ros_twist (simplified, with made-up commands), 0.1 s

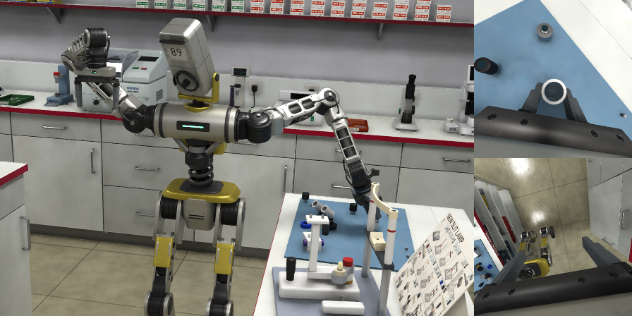R 301 -269 483, 0 0 -100, 0 -100 0, 110. L -58 660 68, -31 39 -87, 78 62 0, 41. Base. Camera 2011 453 846, -95 -15 -28, -16 99 4

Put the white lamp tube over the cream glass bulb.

right_twist: {linear: {x: 0.000, y: 0.000, z: 0.000}, angular: {x: 0.00, y: 0.00, z: 0.00}}
right_gripper: {position: 0.110}
left_twist: {linear: {x: 0.007, y: 0.003, z: 0.131}, angular: {x: 0.00, y: 0.00, z: 0.17}}
left_gripper: {position: 0.031}
cmd_vel: {linear: {x: 0.000, y: 0.000}, angular: {z: 0.00}}
